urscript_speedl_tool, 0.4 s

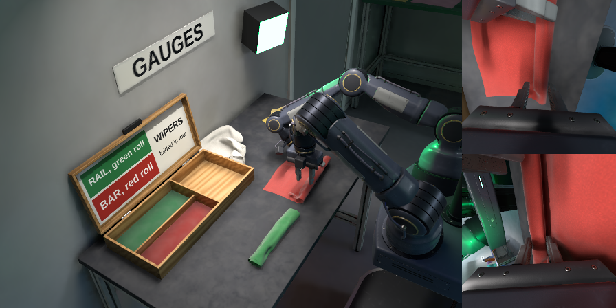R 255 1040 1232, 65 62 -44, -51 79 35, 28. L 190 1005 1125, 4 100 -3, 83 -5 -56, 36. Base. Camera 1068, -4 62 79, 100 7 0

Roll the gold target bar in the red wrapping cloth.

speedl(in_tool([0.000, 0.000, 0.000, 0.00, 0.00, 0.00]), a=5) # right
rq_move(237) # right
speedl(in_tool([0.001, 0.017, 0.004, 0.46, -0.01, 0.00]), a=5) # left
rq_move(172) # left
set_base([0.000, 0.000, 0.000])
